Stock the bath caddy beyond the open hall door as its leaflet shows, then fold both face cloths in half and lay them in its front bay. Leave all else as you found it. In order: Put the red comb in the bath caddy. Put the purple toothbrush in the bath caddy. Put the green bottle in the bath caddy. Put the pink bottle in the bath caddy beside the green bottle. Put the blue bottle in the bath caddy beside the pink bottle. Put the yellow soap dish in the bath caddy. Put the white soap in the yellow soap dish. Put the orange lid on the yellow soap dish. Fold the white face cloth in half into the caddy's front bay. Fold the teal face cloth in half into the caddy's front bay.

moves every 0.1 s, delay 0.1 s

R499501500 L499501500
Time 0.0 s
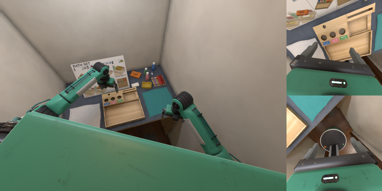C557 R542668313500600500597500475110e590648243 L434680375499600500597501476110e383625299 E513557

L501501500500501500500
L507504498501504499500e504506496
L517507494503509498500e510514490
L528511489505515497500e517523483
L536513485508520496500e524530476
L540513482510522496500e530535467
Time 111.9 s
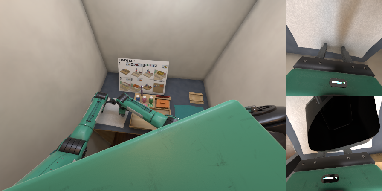C557 R457722350487599502516500599048e536648293 L411722356473596505484500401048e421639267 E479557

hold
R501504500500500501496 L500504500500500501496
hold
R501504500499500500496 L500503500500500500496
hold
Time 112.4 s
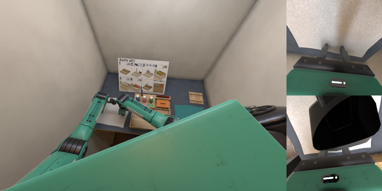C557 R457722350486599502516500599039e536648293 L411722356473596505484500401039e421639267 E479557

R501504500500500500496 L499504500500500500496
hold
R501503500500500500496 L500503500500500500496
R501504500499500500500
R501504500499500500496 L500504500500500500496
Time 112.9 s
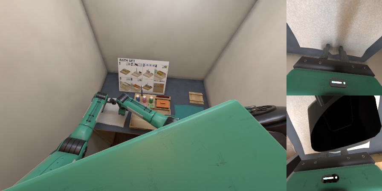C557 R457722350487599502516500599032e536648293 L411722356473596505484500401033e421639267 E479557

hold
R501504500500500500496 L500503500499500500496
hold
R501504500500500500496 L500504500500500500496
hold
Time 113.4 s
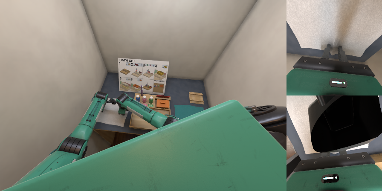C557 R457722350487599502516500599023e536648293 L411722356473596504484500401024e421639268 E479557

R502504499499500500496 L500503499500500500496
hold
R502504500500500500496 L500504500500500501496
hold
R502505500500500500496 L500503499500499500496
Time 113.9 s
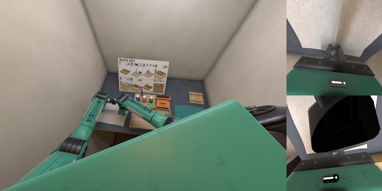C557 R457722350486599503516500599017e536648293 L411722356472596505484500401017e421639267 E479557

hold
R502504500499500500496 L500504500500500500496
L500504500
R502504499499500500497 L500504499499500500497
hold
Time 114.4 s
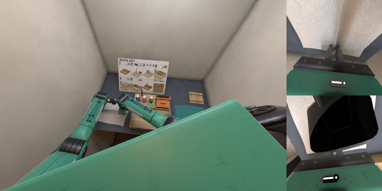C557 R457722350486599502516500599008e536648294 L411722356473596505484500401009e421639267 E479557

R502505500500500500497 L500504499500500500497
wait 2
R502504500
hold
R502505500499501500506
hold
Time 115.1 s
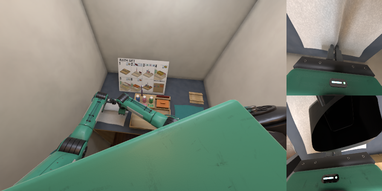C557 R457722350486599502516500599005e536648293 L411722356473596505484501401006e421639267 E479557

R502504499500500500500
hold
hold
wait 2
R502492500500500499490 L499491498500500500490
R502479499502500499500 L499478498501500500500
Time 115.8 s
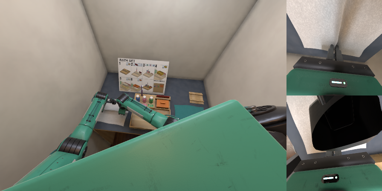C557 R457721350486599502516500599004e537648293 L411721356473596505484501401004e420639266 E479557

R501468500503500499500 L499468499503500500500
R502465499503500499500 L500464500503500500500
R501463500503500500500 L501463500503500500500
R502464500503500500500 L500463500503500499500
R502463500503500499500 L500463500504500499500
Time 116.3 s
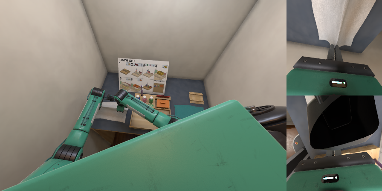C557 R457703350487599508516494598004e541649292 L411703356474596510484506401004e415642259 E479557

R502463500503499499500 L501462499504499500500
R505464500504497499500 L503463495504496500500
R510467500504493499500 L508466489504492500500
R519477501504486500500 L517476478504486500500
R525486501505479500500 L524485469504479501500e522515477
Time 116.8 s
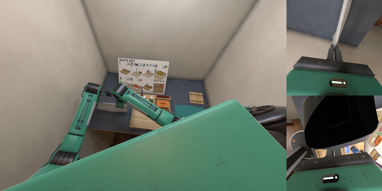C557 R461685350487598514506487599004e547648295 L415685351474595515495514401004e415645253 E479557

R529492500505475500500 L531491462504475501500e531517474
R528494500504475501500 L533494462504474501500
R523496501503478501500 L529497467503478501500
R516498501502483500500 L522499475502483501500
R508499501501491500500 L513500486501490500500
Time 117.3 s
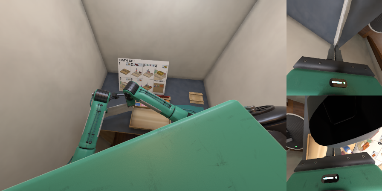C557 R473681350480597514467480592004e564646300 L428681334468594510532521408004e428652241 E479557

R504500501501497500500
hold
hold
hold
hold
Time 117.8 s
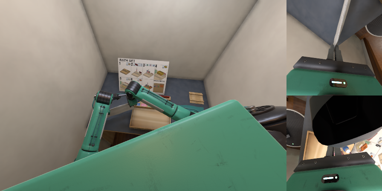C557 R474681350480597514465479591004e565646300 L430681332468594509536521409004e430652240 E479557

hold
B500500498
B500500489
B500500475
B500500459
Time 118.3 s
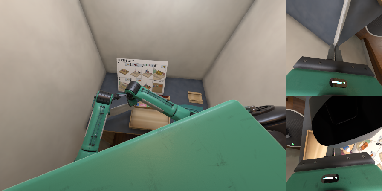C557 R474681350480597514465479591004e566646300 L430682332468594509536521409004e430652240 E479557

B500500446
B500500436
B500500429
B500500425
R501501500500500500500 B500500426
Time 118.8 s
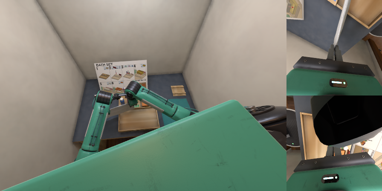C557 R474681350480597514465479591004e566646300 L430681332468594509536521409004e430652240 E479557

B500500431
B499500438
R501500500 B499500449
B500500463
B501500478
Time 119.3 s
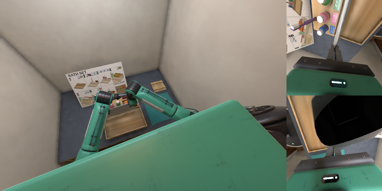C557 R473681349480597514464480591004e565646299 L429681332467594509536521409004e429652239 E479557

hold
hold
hold
hold
hold
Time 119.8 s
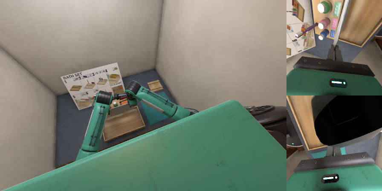C557 R473681349480597514464479591004e565646299 L430681332468594509536521409004e430652239 E479557

hold
hold
hold
hold
hold
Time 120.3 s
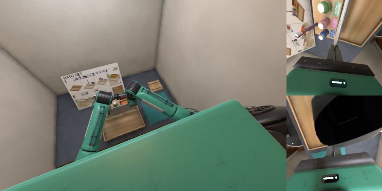C557 R473681349480597514464480591004e565646299 L430682332468594509536521409004e430652239 E479557

hold
hold
hold
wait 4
R501512499 L500512500
R501523498501500500500 L501523499501500500500
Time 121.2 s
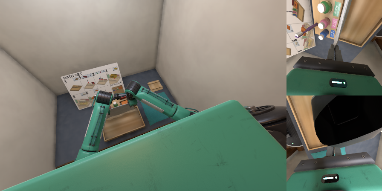C557 R473683349480597514464479591004e565646299 L430683332468594509536521409004e430652239 E479557

R503527493503501501500 L503527493503501501500
R505523487505501502500 L505523487505501502500
R507522482506500502500 L506521483506500502500
R508521482506500502500 L507521482506500502500
R507521482506500503500 L506522482506500503500
